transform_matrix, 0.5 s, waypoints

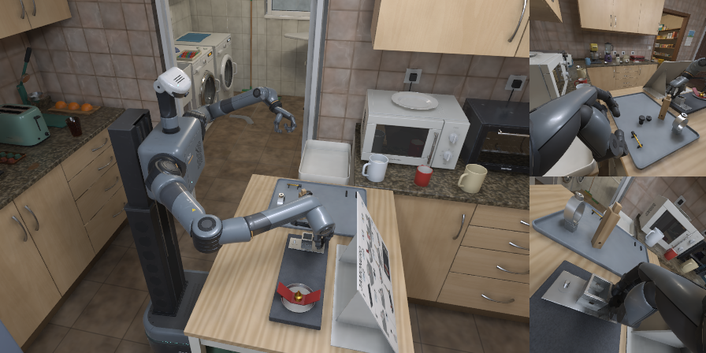R 636 -205 56, -1 0 -100, 30 95 0, 19, tips 16 30 123, 25 65 125, 6 66 124, -13 41 65. L 463 322 223, -1 -66 -76, -98 17 -13, 12, tips 17 -26 108, 26 -66 109, 6 -44 74, -13 -40 66. Base. Camera 551 -1178 1005, -10 82 -56, 99 12 0
right matrix: -0.955 0.298 -0.006 0.636 0.298 0.955 -0.003 -0.205 0.005 -0.004 -1.000 0.056; gripper: 0.019; thumb: 0.016 0.030 0.123; index: 0.025 0.065 0.125; middle: 0.006 0.066 0.124; ring: -0.013 0.041 0.065
left matrix: -0.216 -0.976 -0.011 0.463 -0.736 0.170 -0.655 0.322 0.642 -0.133 -0.755 0.223; gripper: 0.012; thumb: 0.017 -0.026 0.108; index: 0.026 -0.066 0.109; middle: 0.006 -0.044 0.074; ring: -0.013 -0.040 0.066
base: 0.000 0.000 0.000

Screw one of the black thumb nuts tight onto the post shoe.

right matrix: -0.871 0.490 -0.010 0.636 0.490 0.871 -0.002 -0.204 0.008 -0.006 -1.000 0.056; gripper: 0.029; thumb: 0.017 0.023 0.124; index: 0.025 0.069 0.124; middle: 0.006 0.069 0.124
left matrix: -0.214 -0.977 -0.011 0.464 -0.735 0.169 -0.657 0.324 0.643 -0.133 -0.754 0.222; index: 0.025 -0.066 0.109; middle: 0.006 -0.044 0.075
